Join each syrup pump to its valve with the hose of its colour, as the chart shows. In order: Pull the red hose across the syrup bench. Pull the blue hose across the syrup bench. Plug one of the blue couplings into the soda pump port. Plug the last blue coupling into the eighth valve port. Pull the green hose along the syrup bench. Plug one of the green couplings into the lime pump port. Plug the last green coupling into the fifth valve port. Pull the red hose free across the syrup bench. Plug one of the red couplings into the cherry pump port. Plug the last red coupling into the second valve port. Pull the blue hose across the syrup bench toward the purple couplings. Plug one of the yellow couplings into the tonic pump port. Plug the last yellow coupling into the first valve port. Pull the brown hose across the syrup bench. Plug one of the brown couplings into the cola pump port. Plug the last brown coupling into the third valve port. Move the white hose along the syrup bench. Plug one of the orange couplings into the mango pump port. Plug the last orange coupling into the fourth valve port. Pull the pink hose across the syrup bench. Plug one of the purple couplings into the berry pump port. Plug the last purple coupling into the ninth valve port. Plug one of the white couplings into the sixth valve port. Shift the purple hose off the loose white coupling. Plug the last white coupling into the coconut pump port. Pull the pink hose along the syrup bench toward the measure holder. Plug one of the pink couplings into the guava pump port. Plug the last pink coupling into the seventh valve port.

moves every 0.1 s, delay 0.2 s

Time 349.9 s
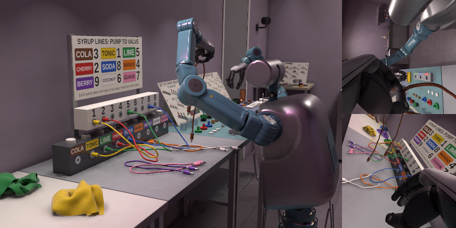C510 R586555775485598488413481455024t515527624i524567625m507566625e651572787 L535519685486578561410515460000t517462607i519448609m507455563e519541608

hold
hold
hold
hold
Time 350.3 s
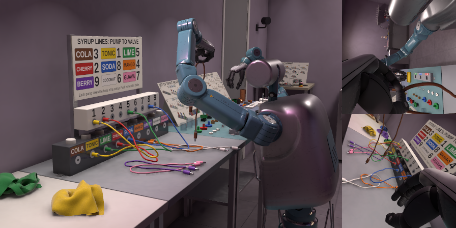C510 R586555775485598488413481455024t515527624i524567625m507566625e651572787 L535519685486578561410515460000t517462607i519448609m507455563e519541608

hold
hold
hold
hold
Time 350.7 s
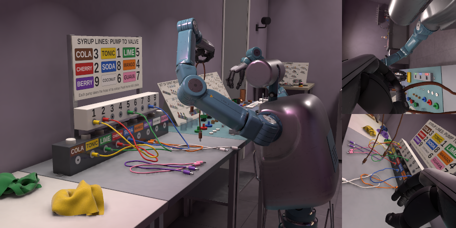C510 R586555775485598488413481455024t515527624i524567625m507566625e651572787 L535519685486578561410515460000t517462607i519448609m507455563e519541608

hold
hold
hold
hold
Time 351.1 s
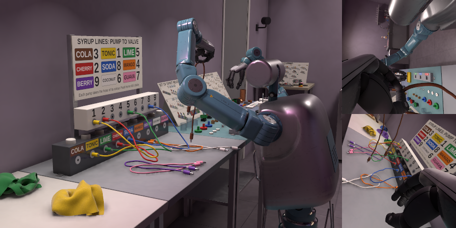C510 R586555775485598488413481455024t515527624i524567625m507566625e651572787 L535519685486578561410515460000t517462607i519448609m507455563e519541608

hold
hold
hold
hold
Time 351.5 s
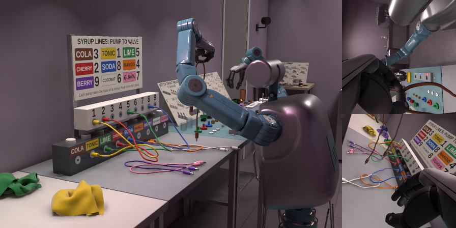C510 R586555775485598488413481455024t515527624i524567625m507566625e651572787 L535519685486578561410515460000t517462607i519448609m507455563e519541608

hold
hold
hold
hold
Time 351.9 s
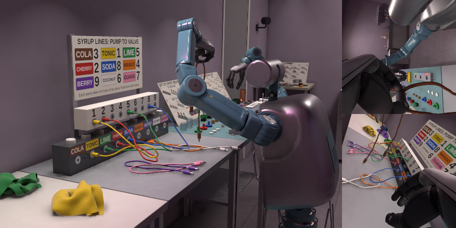C510 R586555775485598488413481455024t515527624i524567625m507566625e651572787 L535519685486578561410515460000t517462607i519448609m507455563e519541608

hold
L490497500500493496500
L480494501499487493500
R500500500 L475493501499485491500
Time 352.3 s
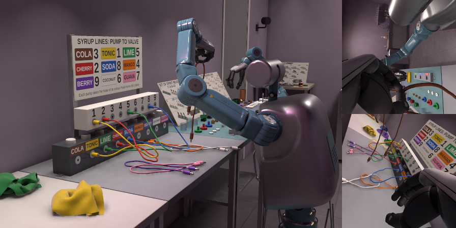C510 R586555775485598488413481455024t515527624i524567625m507566625e651572787 L533519685485578561412517456000t517462607i519448609m507455563e519541608

L476494502500486491500
L476494502501486491500
L476494501501486491500
L476493500502486492500
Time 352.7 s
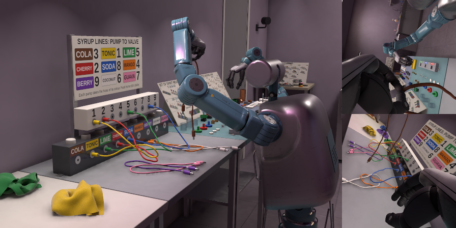C510 R586555775485598488413481455024t515527624i524567625m507566625e651572787 L522516686484581557426528439000t517462607i519448609m507455563e519540606

L476494501502486492500
L477494501503486492500
L477494501503486492500
L477494501504487493500e501498493
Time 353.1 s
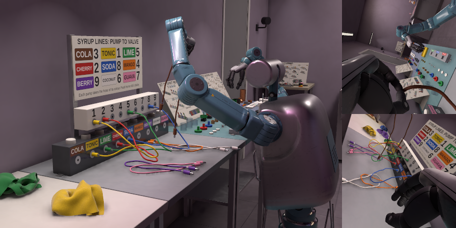C510 R586555775485598488413481455024t515527624i524567625m507566625e651572787 L512514686482581556444538426000t517462607i519448609m507455563e520540605

L477494501504487493500
L477494500505487493500
L478494500505487493500
L478495501505488494500
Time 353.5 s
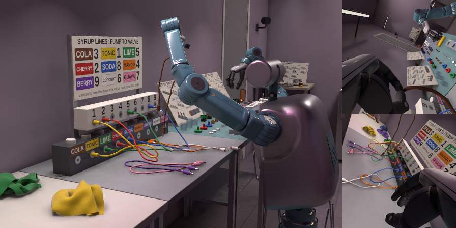C510 R586555775485598488413481455024t515527624i524567625m507566625e651572787 L502511686481580557464548420000t517462607i519448609m507455563e520540602

L478494501506488495500
L477495501506488495500
L478495500506488495500
L478495500507488495500
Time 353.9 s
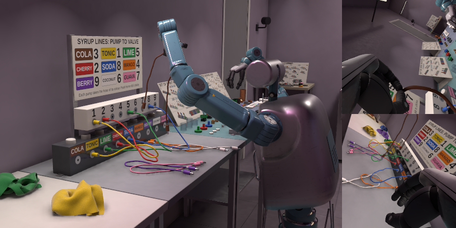C510 R586555775485598488413481455024t515527624i524567625m507566625e651572787 L492509687477577559483557419000t517462607i519448609m507455563e519540601

L478495501507488496500
L478495501507488497500
L479495501507489497500
L479495500507489497500e501499495
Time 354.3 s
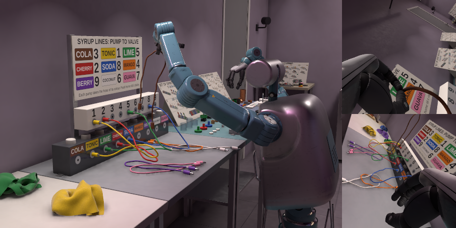C510 R586555775485598488413481455024t515527624i524567625m507566625e651572787 L483507687472573562501565424000t517462607i519448609m507455563e519541600

Re502498500 L479495500507489498500
L479494500508489498500
L480495501508489499500
L479495502508489499500
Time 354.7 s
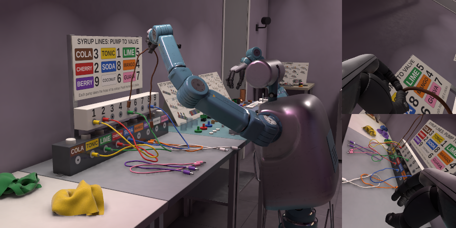C510 R586555775485598488413481455024t515527624i524567625m507566625e651572787 L473504687464567565516573433000t517462607i519448609m507455563e519541599

L479495501507489500500
L480495501507489500500
L480495501507490501500
L480496501507490501500
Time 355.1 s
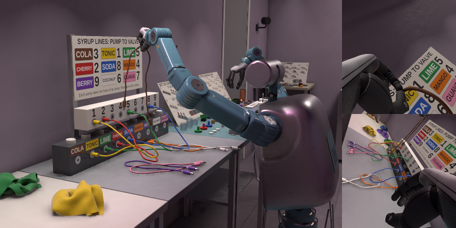C510 R586555775485598488413481455024t515527624i524567625m507566625e651572787 L464502687455561565526579445000t517462607i519448609m507455563e519542599

L479496501508489501500
L480495501508489502500
L480495501507490503500
L480496502506490503500
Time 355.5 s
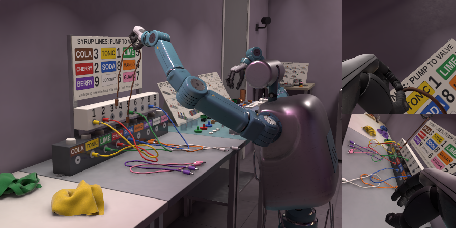C510 R586555775485598488413481455024t515527624i524567625m507566625e651572787 L455500688444553564532585458000t517462607i519448609m507455563e519542601

L481496502506490503500
L488497501
hold
hold
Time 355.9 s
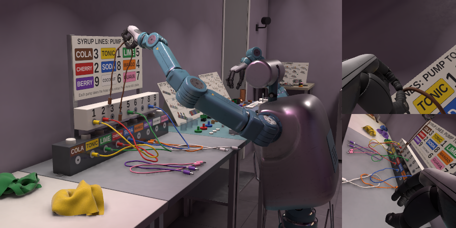C510 R586555775485598488413481455024t515527624i524567625m507566625e651572787 L447498688435546560534589469000t517462607i519448609m507455563e519542604

hold
hold
hold
B500501500
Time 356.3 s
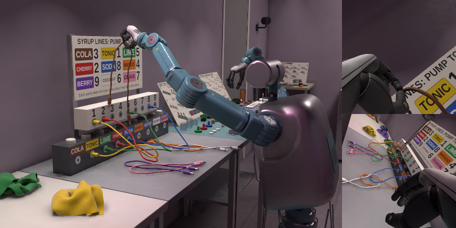C510 R586555775485598488413481455024t515527624i524567625m507566625e651572787 L447498688434546560534589469000t517462607i519448609m507455563e519542604

B499508500
B496518500
B494530500
B492540500
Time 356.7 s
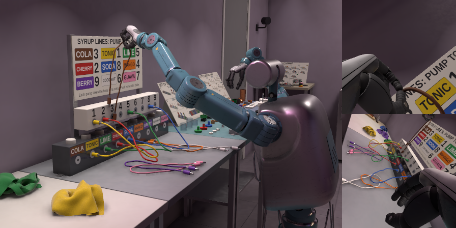C510 R585556772485598488413481455024t515527624i524567625m507566625e650572783 L446498685434546560534589469000t517462607i519448609m507455563e518542601

B491548499
B490555499
B489560499
B488562499
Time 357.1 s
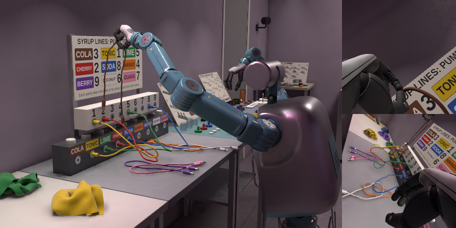C510 R579556752485598488412481456024t515527624i524567625m507566625e645572763 L440498665434546560533589469000t517462607i519448609m507455563e512542581

B488563500
B488561500
B489557499
B490552499
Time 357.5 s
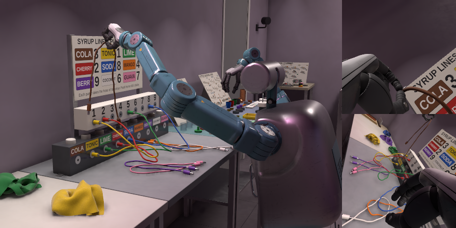C510 R572555724485598488412481456024t515527624i524567625m507566625e637572736 L433498637435546560533589469000t517462607i519448609m507455563e504542553

B492545499
B493535500
B495525500
B497514500
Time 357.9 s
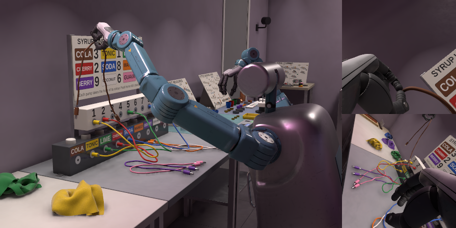C510 R566555704485598488412481456024t515527624i524567625m507566625e632572716 L427498617435546561533589469000t517462607i519448609m507455563e498542534

hold
hold
hold
hold
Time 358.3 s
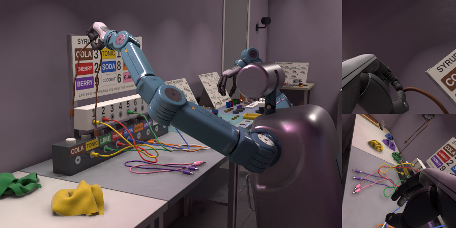C510 R565555701485598488412481456024t515527624i524567625m507566625e631572712 L426498615435546560533589469000t517462607i519448609m507455563e497542530

hold
hold
hold
L501513500497500498500
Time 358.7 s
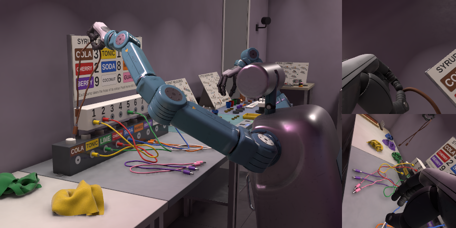C510 R565555701485598488412481456024t515527624i524567625m507566625e631572712 L426498615435546560533589469000t517462607i519448609m507455563e497542530

L501527500495500495500
L501534500494499494500
L501534500494499493500
L502533500494500493500
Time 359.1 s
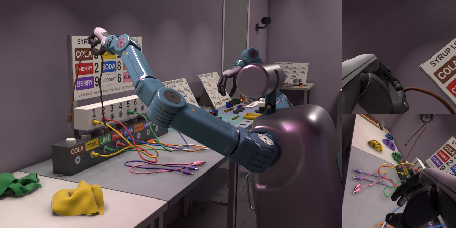C510 R565555701485598488412481456024t515527624i524567625m507566625e631572712 L427507615437553557538585464000t517462607i519448609m507455563e496545527

L502533500493500493500
L501533500493500494500e499504492
L502534500493500494500
L504533500494500494500
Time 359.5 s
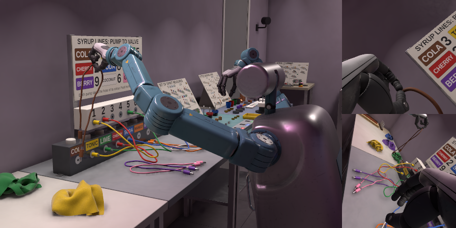C510 R565555701485598488412481456024t515527624i524567625m507566625e631572712 L427522614442563551546577457000t517462607i519448609m507455563e494548524

L507532500494500493500
L515529499495500493500
L523524498496501494500
L529520497497502495500
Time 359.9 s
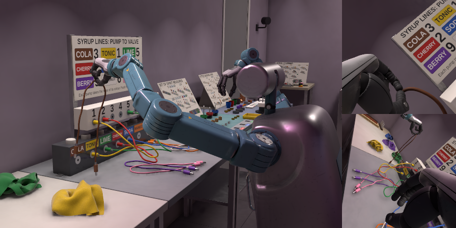C510 R565555701485598488412481456024t515527624i524567625m507566625e631572712 L431536614449573546553569451000t517462607i519448609m507455563e494552520

L532518496497502495500
L535520496497501494500e504500483
L537523497496501494500
L537527497495501493500
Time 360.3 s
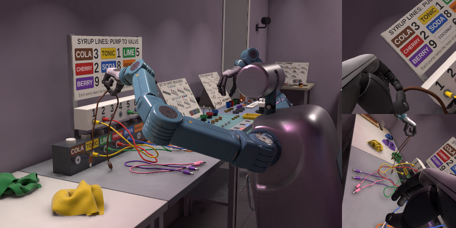C510 R565555701485598488412481456024t515527624i524567625m507566625e631572712 L445545613455578544557563447000t517462607i519448609m507455563e494553513

L537529496495501492500
L538531496494501492500
L538531497494501493500
L537532497494501493500
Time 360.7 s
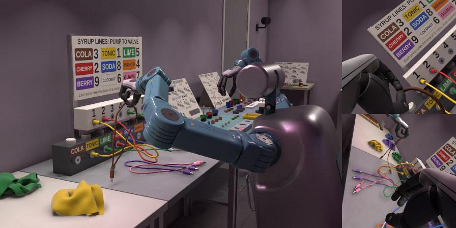C510 R565555701485598488412481456024t515527624i524567625m507566625e631572712 L461557611464585539562553442000t517462607i519448609m507455563e495555509

L536534497493500493500e501498498
L535535497493500493500
L535535497492500493500
L533537497492500493500
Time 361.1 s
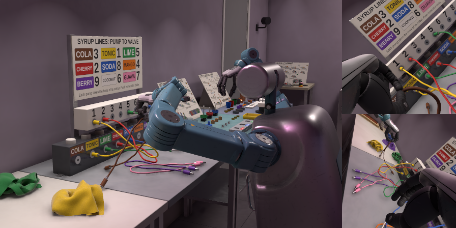C510 R565555701485598488412481456024t515527624i524567625m507566625e631571712 L477572609472591531567542438000t517462607i519448609m507455563e495555508

L532538498492499493500
L531539498491499494500
L530540498490499495500e495500518
L529540498490500495500e496500521
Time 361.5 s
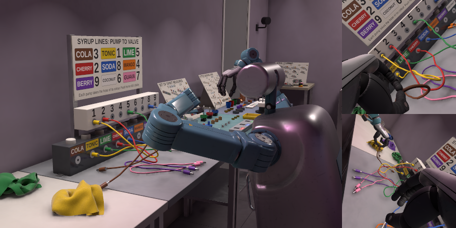C510 R565555701485598488412481456024t515527624i524567625m507566625e631572712 L492588608481596520571527435000t517462607i519448609m507455563e493557513

L528540498490500495500
L528540498491499495500
L528539498491499495500
L525533498492500496500
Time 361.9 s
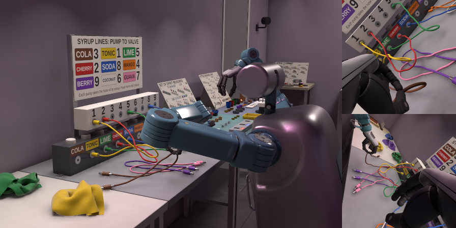C510 R565555701485598488412481456024t515527624i524567625m507566625e631572712 L504606606488599506573513433000t517462607i519448609m507455563e491558523

L521525498493500497500
L513514499
hold
hold
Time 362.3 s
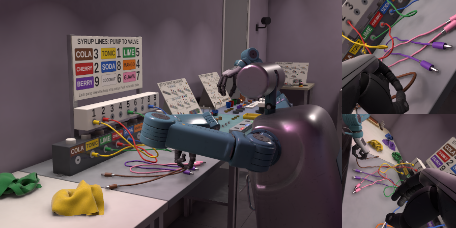C510 R565555701485598488412481456024t515527624i524567625m507566625e631572712 L513617605492600497573504432000t517462607i519448609m507455563e490561532

hold
hold
hold
hold
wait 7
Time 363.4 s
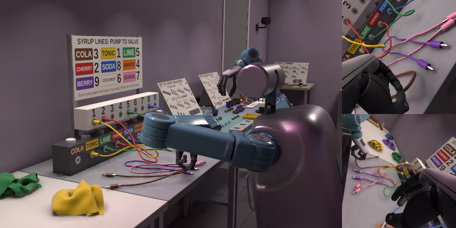C510 R565555701485598488412481456024t515527624i524567625m507566625e631572712 L513617605492600497573503432000t517462607i519448609m507455563e490562532

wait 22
Lt502490494
Lt502495501i500503503m500502504
Lt501508512i498484515m499504523
Lt501534518i499462518m497475555
Lt498545513i503452510m499449556
Lt498538504m501436535
Lt498520498i506483497
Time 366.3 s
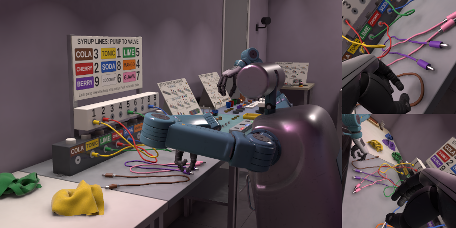C510 R565555701485598488412481456024t515527624i524567625m507566625e631572712 L513617605492600497573503432032t518482624i517421627m505449605e490562532

Lt499509498i504493498
hold
L499497500500502500500t499496501i501504501m500503500
L493485495500507500500t499490501i500509501m500509500e503491480
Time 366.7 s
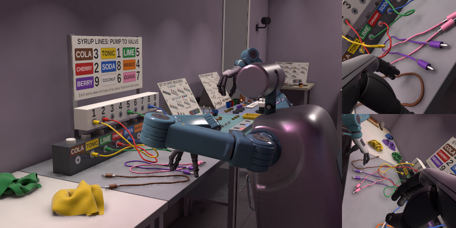C510 R565555701485598488412481456024t515527624i524567625m507566625e631572712 L513617605492600497573503432096t516511623i524395625m506395626e490562532

L485475489500512500500t500489501i500510500m500511500
L476476483499516500500t500489500m500511500
L469483480499518500500t500490500i500502498m500511500
L465490478499519500500t500490500i500505499m500511500
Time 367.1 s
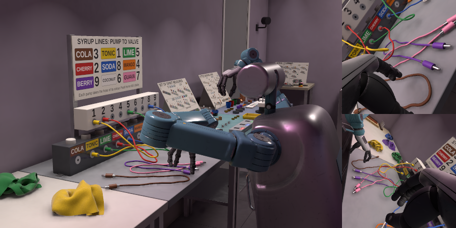C510 R565555701485598488412481456024t515527624i524567625m507566625e631572712 L509610602492600497564503423080t515501625i524408627m506404626e491559518

L465495478500519500500t500489500i500510500m500512500
L468498480500518500500t500490500i500511500m500512500
L474500484500515501500t500491500i500511500m500512500
L485500491500508501500t500491500i500511500m500513500
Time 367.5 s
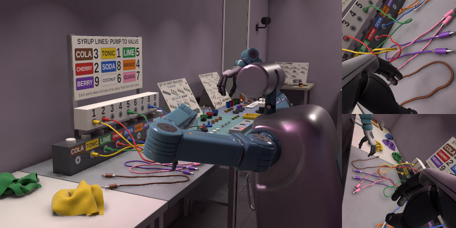C510 R565555701485598488412481456024t515527624i524567625m507566625e631572712 L494606593492600499541503409056t515488625i524416626m506418626e496566498

Lt500491500i500512500m500506500
Lt500491500i500506500m500505500
L500500500t500496500i500506500
Lt500499499i500503499m500503499
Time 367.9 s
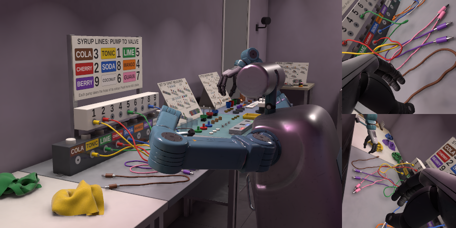C510 R565555701485598488412481456024t515527624i524567625m507566625e631572712 L489606590491600500531503405032t515477625i524430626m506431626e498567495

Lt500499500m500501500 B506498500
Li500501500 B517494500
B531490500
Lt500499500 B543487500
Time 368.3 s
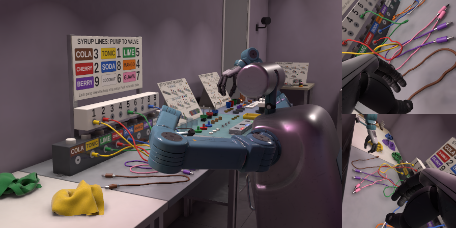C510 R565555702484598488412481456024t515527624i524567625m507566625e629571715 L488606591490600500532503405026t515474624i524434625m506434626e496567497

B551485500
B555483500
B555483500
B551484500
